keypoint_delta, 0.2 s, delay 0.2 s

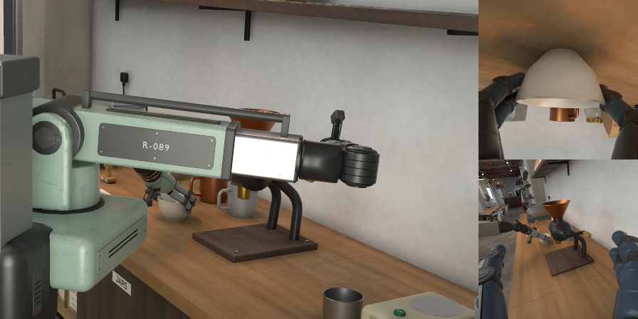R 154 295 1531, -25 7 97, 97 7 25, 126, tips 0 -75 146, 12 74 147, -12 74 147. L -144 579 2098, 37 68 63, -86 0 50, 84, tips 0 54 146, 12 -46 147, -12 -48 147. Camera 625, 1 21 98, 100 -5 0

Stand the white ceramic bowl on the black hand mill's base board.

R500500500500500500500500500 L501474493514499493488499508t500477499i500519498m500520498
